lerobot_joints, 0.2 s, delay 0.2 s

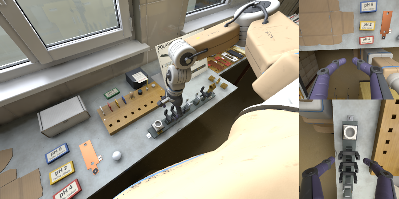R joints 96 52 -118 121 -68 -9 156, 304 -327 123, 0 0 -100, 100 0 0, 72, tips 0 -45 146, 0 44 146. L joints 115 58 -107 137 -84 13 -102, 274 329 248, -2 0 -100, 0 -100 0, 14, tips 0 16 146, 0 -15 147. Torso joints 588. Base. Head -35 51. Camera 78 -44 652, 51 -36 -78, -58 -82 0
{"right_j1.pos": 95.5, "right_j2.pos": 51.9, "right_j3.pos": -117.5, "right_j4.pos": 120.6, "right_j5.pos": -67.8, "right_j6.pos": -9.0, "right_j7.pos": 156.5, "right_grip.pos": 57, "right_thumb_x.pos": 0.0, "right_thumb_y.pos": -44.7, "right_thumb_z.pos": 145.8, "right_index_x.pos": 0.0, "right_index_y.pos": 44.1, "right_index_z.pos": 146.5, "left_j1.pos": 115.2, "left_j2.pos": 57.5, "left_j3.pos": -106.7, "left_j4.pos": 137.0, "left_j5.pos": -83.6, "left_j6.pos": 12.9, "left_j7.pos": -101.9, "left_grip.pos": 11, "left_thumb_x.pos": 0.0, "left_thumb_y.pos": 15.7, "left_thumb_z.pos": 146.2, "left_index_x.pos": 0.0, "left_index_y.pos": -15.0, "left_index_z.pos": 146.5, "t1.pos": 588.2, "forward.pos": 0.0, "left.pos": 0.0, "turn_left.pos": 0.0, "pan.pos": -35.3, "tilt.pos": 51.2}

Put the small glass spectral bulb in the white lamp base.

{"right_j1.pos": 96.3, "right_j2.pos": 51.7, "right_j3.pos": -117.1, "right_j4.pos": 120.9, "right_j5.pos": -68.7, "right_j6.pos": -8.0, "right_j7.pos": 156.9, "right_grip.pos": 53, "right_thumb_x.pos": 0.0, "right_thumb_y.pos": -38.8, "right_thumb_z.pos": 145.8, "right_index_x.pos": 0.0, "right_index_y.pos": 38.3, "right_index_z.pos": 146.5, "left_j1.pos": 115.2, "left_j2.pos": 57.5, "left_j3.pos": -106.7, "left_j4.pos": 136.9, "left_j5.pos": -83.6, "left_j6.pos": 12.9, "left_j7.pos": -101.9, "left_grip.pos": 12, "left_thumb_x.pos": 0.0, "left_thumb_y.pos": 15.9, "left_thumb_z.pos": 146.2, "left_index_x.pos": 0.0, "left_index_y.pos": -15.4, "left_index_z.pos": 146.6, "t1.pos": 588.2, "forward.pos": 0.1, "left.pos": 0.1, "turn_left.pos": 0.0, "pan.pos": -35.3, "tilt.pos": 51.2}
